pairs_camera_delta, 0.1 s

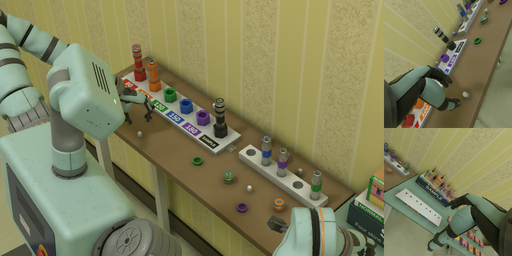R 252 234 1072, 5 74 67, 82 -41 39, 81, tips 13 -10 103, 18 89 104, 3 90 105. L -149 -25 1783, 4 73 68, -95 25 -21, 38, tips 12 -14 104, 20 -65 106, 5 -64 105. Base. Camera 1237, -5 -74 -67

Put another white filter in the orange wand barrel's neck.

R: position x=+0 y=+0 z=+0 rotation rx=+0.1 ry=+0.0 rz=+0.0 | L: position x=-1 y=+14 z=+2 rotation rx=-0.4 ry=-0.4 rz=-0.5 grip=+1 thumb thumb_x=+0 thumb_y=+0 thumb_z=+0 index index_x=+0 index_y=+0 index_z=+0 middle middle_x=+0 middle_y=+0 middle_z=+0 | base forward=+0 left=+0 turn_left=+0.0
